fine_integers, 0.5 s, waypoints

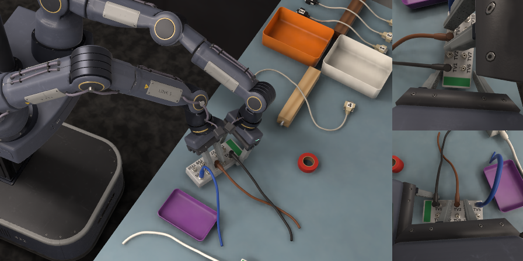R 639 -11 64, 46 -20 -86, -40 -91 0, 28. L 660 62 24, -17 -31 -93, -87 49 0, 76. Camera 859 -881 1676, -16 50 -85, 92 39 5
63926,-1055,6388,28707,-6046,7731,2819,65975,6184,2373,14283,-24281,2650,7600

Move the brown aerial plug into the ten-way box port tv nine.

63925,-1056,5788,28755,-6021,7595,19,65790,6106,2373,14267,-24255,2696,3600
